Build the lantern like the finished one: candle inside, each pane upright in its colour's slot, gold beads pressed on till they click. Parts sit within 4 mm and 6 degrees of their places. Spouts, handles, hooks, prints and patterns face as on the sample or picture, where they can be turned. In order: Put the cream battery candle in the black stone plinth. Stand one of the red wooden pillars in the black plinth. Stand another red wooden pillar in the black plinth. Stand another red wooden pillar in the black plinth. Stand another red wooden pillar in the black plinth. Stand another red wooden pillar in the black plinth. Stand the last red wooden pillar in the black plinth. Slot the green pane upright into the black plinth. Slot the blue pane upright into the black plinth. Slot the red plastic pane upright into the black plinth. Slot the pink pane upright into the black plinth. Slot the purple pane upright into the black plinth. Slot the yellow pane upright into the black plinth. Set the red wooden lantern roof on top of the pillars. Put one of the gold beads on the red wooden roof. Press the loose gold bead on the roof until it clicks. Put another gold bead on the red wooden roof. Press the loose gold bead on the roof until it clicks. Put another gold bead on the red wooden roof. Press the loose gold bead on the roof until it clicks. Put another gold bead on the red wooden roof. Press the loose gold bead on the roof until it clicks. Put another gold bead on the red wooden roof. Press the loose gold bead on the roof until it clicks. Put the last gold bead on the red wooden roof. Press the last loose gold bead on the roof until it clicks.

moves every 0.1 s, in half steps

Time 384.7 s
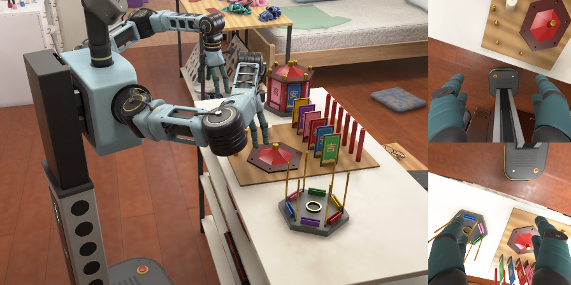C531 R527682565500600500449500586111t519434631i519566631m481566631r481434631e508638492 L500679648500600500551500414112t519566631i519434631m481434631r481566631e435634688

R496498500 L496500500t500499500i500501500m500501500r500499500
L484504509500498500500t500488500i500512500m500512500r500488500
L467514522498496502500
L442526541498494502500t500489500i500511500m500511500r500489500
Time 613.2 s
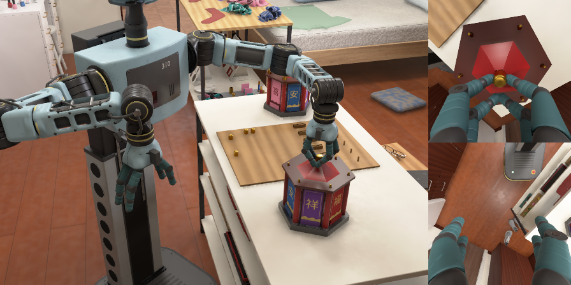C531 R463667475500600500567500574111t519434631i519566631m481566631r481434631e387623472 L576692542498600501590502457014t519515630i519485630m481495630r481504630e559643615

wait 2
L498502502t500480490i500534479m500530478r500470478
Lt500491497i500517493m500515492r500485492
L500502502t500501500i500499500m500499500r500501500
Lt500503500i500497500m500497500r500503500
Lt500504500i500496500m500496500r500504500
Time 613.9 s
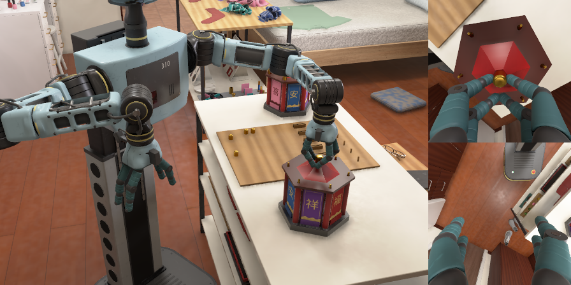C531 R463667475500600500567500574111t519434631i519566631m481566631r481434631e387623472 L576692542498600501590502457018t519517630i519483631m481493630r481507630e558644615

Lt500508500i500493500m500487500r500514500
Lt500508501i500492500m500487501r500514501
Lt500503501i500496500m500488501
Lt500499501i500499500r500507500
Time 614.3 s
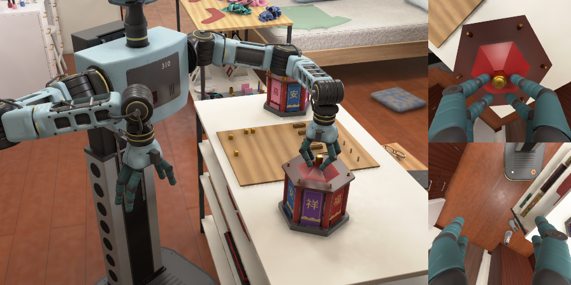C531 R463667475500600500567500574111t519434631i519566631m481566631r481434631e387623472 L576692542498600501590502457032t519525630i519477631m481483631r481518631e558644615

hold
L498498502m500498500r500502500
L498482502i500501500
L498460504
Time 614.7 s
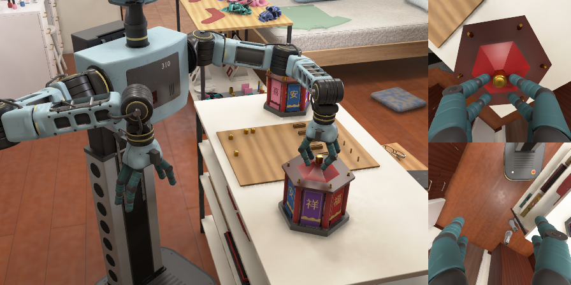C531 R463667475500600500567500574111t519434631i519566631m481566631r481434631e387623472 L576691542498600501590502457030t519523631i519477631m481478631r481522631e559643615

L509444530496496500500
L521442563494492502500
L535454598492488502500
L544470624492486504500
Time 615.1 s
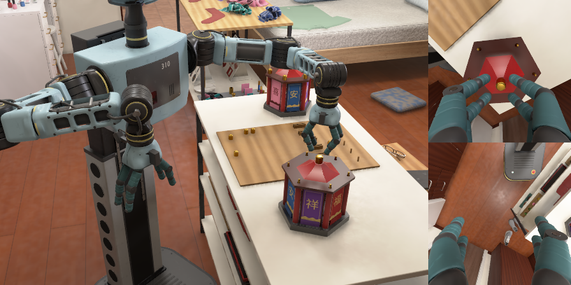C531 R463667475500600500567500574111t519434631i519566631m481566631r481434631e387623472 L580683551497600498592502461029t519523631i519477631m481478631r481523631e559641623

L546486634492486504500
L549494638492486504500
L547504638492486502500
L546512636492486502500
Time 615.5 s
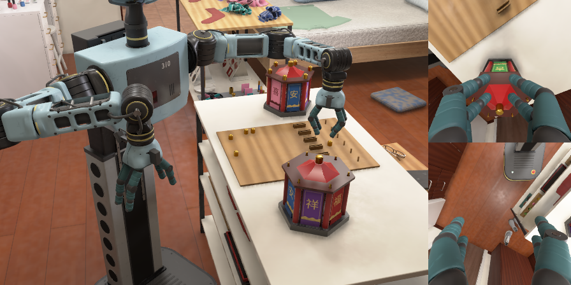C531 R463667475500600500567500574111t519434631i519566631m481566631r481434631e387623472 L588683573496600492595502468029t519523631i519477631m481478631r481523631e556640642

L546522636492484502500
L544532634492484502500
L544544632492484500500
L544552628492486500500
